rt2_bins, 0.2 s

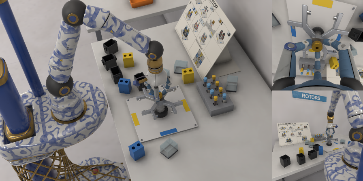R 445 -101 1027, -1 0 -100, 35 94 0, 37, tips 0 -26 147, 23 13 147, -23 13 146. Base. Camera 187 -1286 2358, 10 68 -73, 96 -26 -11

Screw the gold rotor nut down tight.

0 128 128 128 128 127 203 190 128 128 128 128 128 128 128 128 128 128 128 128
